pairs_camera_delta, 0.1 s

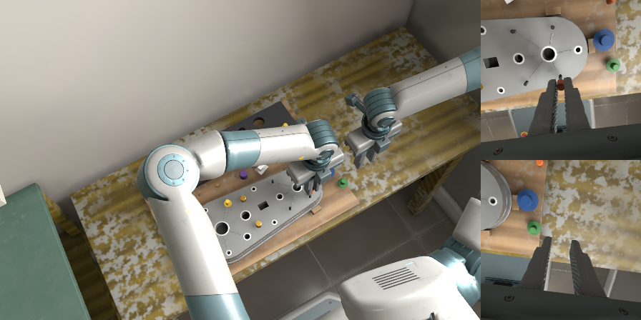R 328 0 1292, 8 44 89, 87 -46 15, 28. L 185 72 1266, 7 44 89, 87 -46 16, 11. Base. Camera 1292, -8 -44 -89

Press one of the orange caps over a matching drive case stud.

R: position x=+0 y=+0 z=+0 | L: position x=-1 y=+0 z=+0 rotation rx=+0.1 ry=+0.0 rz=+0.0 grip=-10 | base forward=+0 left=+0 turn_left=+0.0
